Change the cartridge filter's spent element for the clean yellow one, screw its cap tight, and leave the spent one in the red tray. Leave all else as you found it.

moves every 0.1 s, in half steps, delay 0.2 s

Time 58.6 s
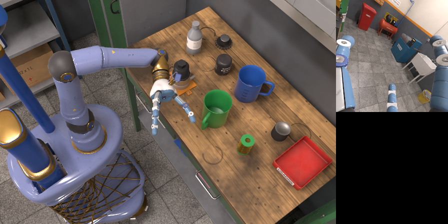C560 R501726374515507401401494485142t500418647i571541647m429541647e420697406

hold
R500494500
R500480500e500482500
R500464500e500464500
R500454500e500456500
R500452500e500458498
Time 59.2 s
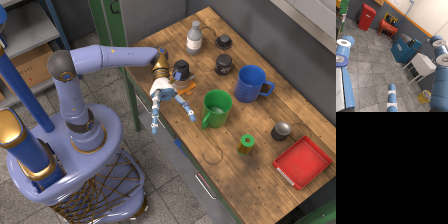C560 R501722374515507401401494485142t500418647i571541647m429541647e420693406

R500458500e500458500
R500472500e502462504
hold
hold
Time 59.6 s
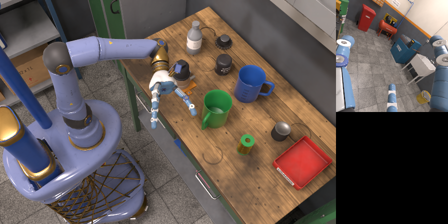C560 R501713374515507401401494485142t500418647i571541647m429541647e420684406

hold
hold
hold
R500500500
R502504500502500498500
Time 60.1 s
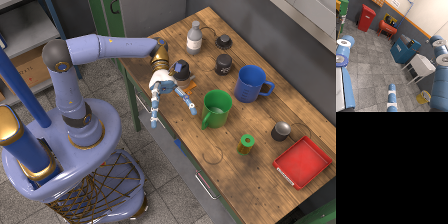C560 R501713374515507401401494485142t500418647i571541647m429541647e420684406

R504510502507498491500
R506518505513496485500
R509528509518496478500
R511538513524496472500
R513546517529496466500
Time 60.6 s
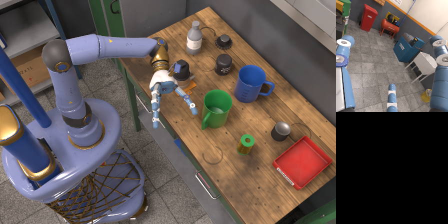C560 R502715374516511402401501484142t500418647i571541647m429541647e420683406

R514554523537498459500
R517562531544500454500
R515566541552504450500
R514568547558510445500
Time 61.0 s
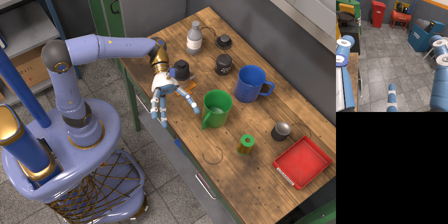C560 R505726378523526406406530485142t500418647i571541647m429541647e420683406

R513572555564516443500
R511572567570524442500
R508570578578530442500
R505566586582538443500e487500493
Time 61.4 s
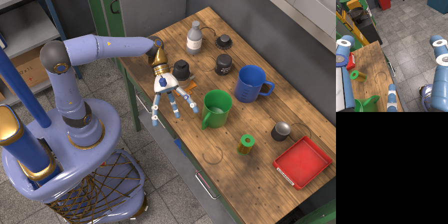C560 R509744391534553422430569517142t500418647i571541647m429541647e419683405

R501560592586546447500e486500497
R500552598588552453500
R498542604593558458500
R497532607595564464500
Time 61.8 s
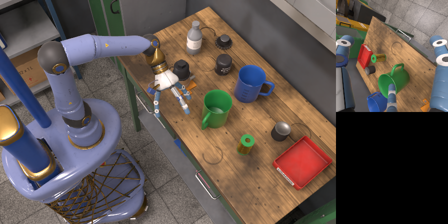C560 R510757408541574446468567567142t500418647i571541647m429541647e417683405

R495522609596568472500
R495512607595570480500
R494502601591570487500
R494494595590570493500e486498499
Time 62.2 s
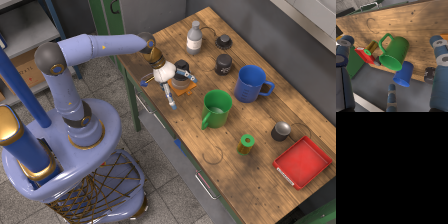C560 R510765432546586481523509597142t500418647i571541647m429541647e415683403

R495488589588568499500e484498499
R496482579585566503500
R498478570577560508500
R497474562573554510500
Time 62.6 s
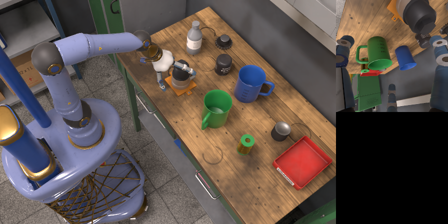C560 R509764456552584515570448550142t500418647i571541647m429541647e413683403

R498474554567550511500
R500474544559544511500
R499476536551536512500
R500478530545530510500
